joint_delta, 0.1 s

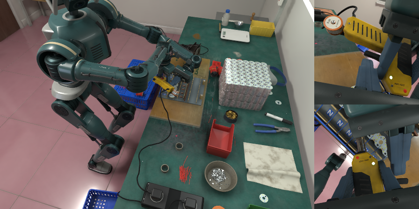R joints 87 4 -97 87 86 -81 27, 423 70 97, 4 4 -100, 83 -56 1, 46. L joints 61 21 -71 50 138 -94 -103, 467 37 97, -54 -80 -25, -83 56 0, 0. Torso joints 338. Base. Camera 550 -822 868, -12 67 -73, 98 19 1

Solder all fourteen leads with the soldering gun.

R502497499498501496500491 L500500500501500500500504
